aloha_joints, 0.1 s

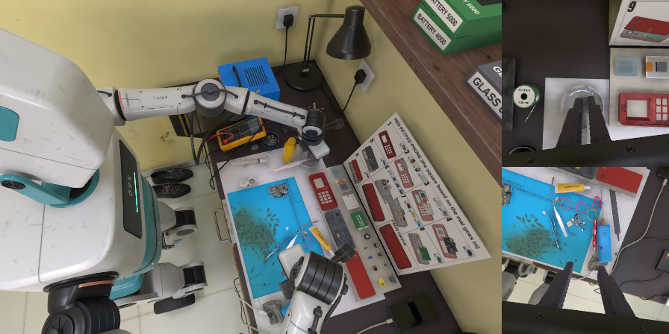R joints 102 54 -88 103 100 -100 40, 447 -268 210, 0 0 -100, 17 -99 0, 45. L joints 87 1 -110 28 98 -67 39, 694 131 33, 24 4 -97, 18 -98 0, 11. Torso joints 305. Base. Camera 333 -268 898, 13 43 -89, 97 -26 2
[1.514, 0.023, -1.923, 0.491, 1.707, -1.162, 0.677, 0.09, 1.789, 0.947, -1.529, 1.798, 1.749, -1.752, 0.700, 0.36, 0.305, 0.000, 0.000, 0.000]

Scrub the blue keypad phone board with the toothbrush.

[1.500, 0.017, -1.922, 0.478, 1.700, -1.151, 0.674, 0.00, 1.789, 0.947, -1.529, 1.798, 1.749, -1.752, 0.700, 0.36, 0.305, 0.000, 0.000, 0.000]
